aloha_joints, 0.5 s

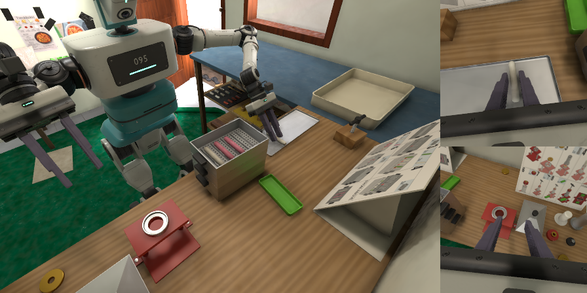R joints 62 72 -22 131 -100 97 42, 450 -315 271, 66 7 -74, 10 -99 0, 52. L joints 70 74 -86 123 -137 56 60, 518 311 23, 64 -3 -77, -5 -100 0, 25. Torso joints 268. Base. Camera 858 -307 600, -54 49 -68, 69 72 -3
[1.227, 1.286, -1.506, 2.147, -2.396, 0.984, 1.055, 0.19, 1.083, 1.264, -0.380, 2.288, -1.746, 1.697, 0.740, 0.40, 0.268, 0.000, 0.000, 0.000]

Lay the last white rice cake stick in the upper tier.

[1.225, 1.284, -1.506, 2.146, -2.399, 0.982, 1.057, 0.14, 1.083, 1.265, -0.380, 2.288, -1.746, 1.698, 0.740, 0.40, 0.268, 0.000, 0.000, 0.000]
